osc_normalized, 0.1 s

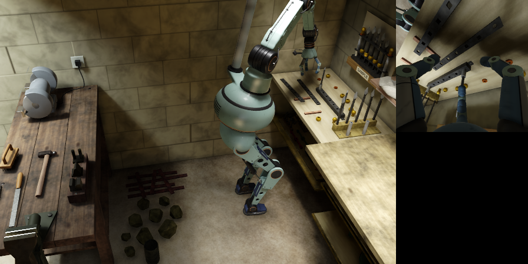R 396 267 823, 7 -24 -97, 94 35 -2, 84, tips 0 -56 147, 41 23 146, -41 23 146. Base. Camera -709 -1613 1963, 16 77 -62, 98 -20 0

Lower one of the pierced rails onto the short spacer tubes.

[-0.011, -0.042, -0.065, 0.072, -0.005, -0.088, 0.08, 0.000, 0.017, 0.000, -0.020, -0.011, -0.027, 0.019, -0.011, -0.027, 0.000, 0.000, 0.000]
